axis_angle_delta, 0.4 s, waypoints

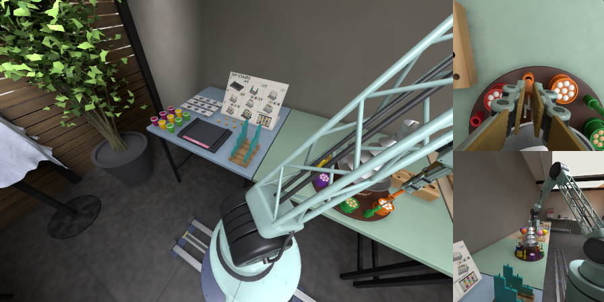R -446 -506 902, 0 0 -100, 34 94 0, 11. Base. Camera 21 141 1443, 35 -59 -73, -86 -51 0

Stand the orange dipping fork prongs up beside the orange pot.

position: -0.1 -0.1 -0.6; rotation: 0.65 -0.55 0.53 0.1; gripper: 0.0
base: 0.0 0.0 0.0
